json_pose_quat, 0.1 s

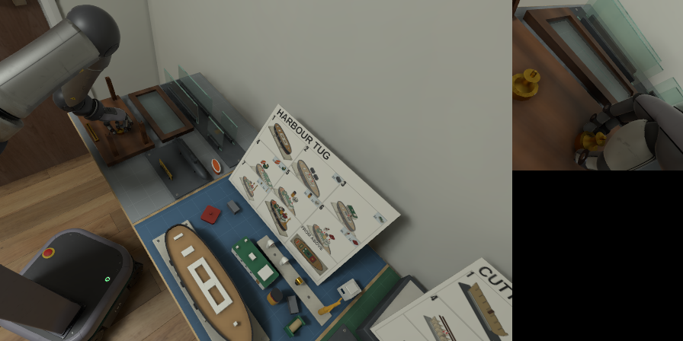R 417 -125 840, 1 1 -100, 81 -59 0, 18, tips 12 21 104, 20 52 105, 5 53 105, -9 36 47. Base. Camera -81 -680 1565, 60 9 -80, 34 -93 15
{"arm": {"position": [0.417, -0.125, 0.840], "rotation": [0.002, -0.891, -0.454, -0.004], "gripper": 0.018, "thumb": [0.012, 0.021, 0.104], "index": [0.020, 0.052, 0.105], "middle": [0.005, 0.053, 0.105], "ring": [-0.009, 0.036, 0.047]}, "base": [0.000, 0.000, 0.000]}

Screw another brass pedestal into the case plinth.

{"arm": {"position": [0.416, -0.125, 0.839], "rotation": [-0.002, -0.984, -0.176, -0.001], "gripper": 0.004, "thumb": [0.016, 0.040, 0.099], "index": [0.019, 0.044, 0.103], "middle": [0.005, 0.047, 0.103]}}
